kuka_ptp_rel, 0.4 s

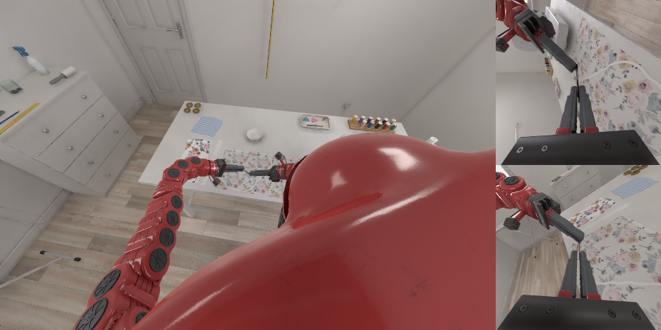R joints 52 1 20 26 -77 29 -41, 456 -300 147, 69 56 -45, 34 -81 -49, 5. L joints 12 18 -20 4 40 -25 4, 511 -272 145, -27 -83 -48, -4 51 -86, 4. Torso joints 840. Camera 140 -43 844, 44 -32 -84, -59 -81 0

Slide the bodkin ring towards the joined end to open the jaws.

R: PTP_REL {A1 -0.06, A2 -0.23, A3 0.76, A4 0.65, A5 -0.49, A6 -0.62, A7 0.30}
R: GRIP(21.6)
L: PTP_REL {A1 0.98, A2 0.08, A3 -0.67, A4 -0.22, A5 -0.96, A6 0.24, A7 1.13}
L: GRIP(5.2)
